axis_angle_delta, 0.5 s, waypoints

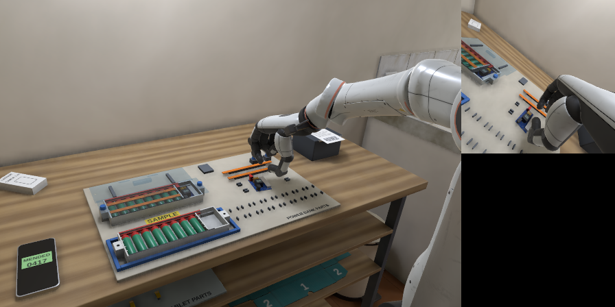R 603 65 889, 14 9 -99, 91 39 16, 12, tips 24 41 155, 25 86 157, 9 62 105, -14 57 94, -30 56 85. Base. Camera -213 385 1360, 86 -23 -45, -24 -97 4

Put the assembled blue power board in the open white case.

position: 0.5 0.4 -0.5; rotation: -0.06 0.10 0.99 19.3; gripper: 0.4; thumb: 0.0 0.7 -0.1; index: 0.0 -0.4 -0.1; middle: 0.0 0.0 0.1; ring: 0.0 0.0 0.0; little: 0.1 0.0 0.0
base: 0.0 0.0 0.0
